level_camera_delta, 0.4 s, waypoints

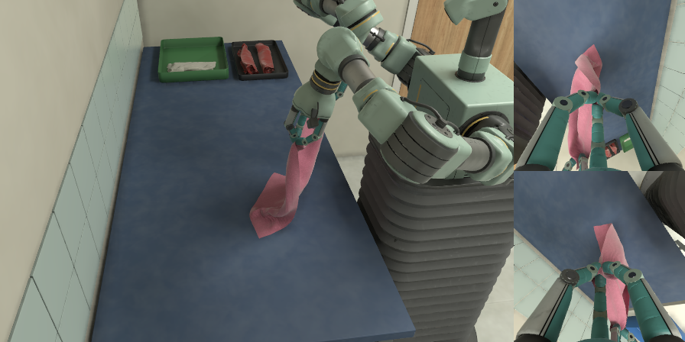R 166 573 1066, -31 94 13, 36 24 -90, 2, tips 0 -4 148, 7 9 149, -9 7 147. L 90 573 881, -31 94 13, -89 -24 -38, 2, tips 0 1 146, 7 -7 146, -12 -11 147. Base. Camera 874, 0 61 80, 100 0 0

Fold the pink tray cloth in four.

R447447522505500511521t500522486i472479477m523484482 L447446521505501512514t500481488i479515483m523517483 B500501500
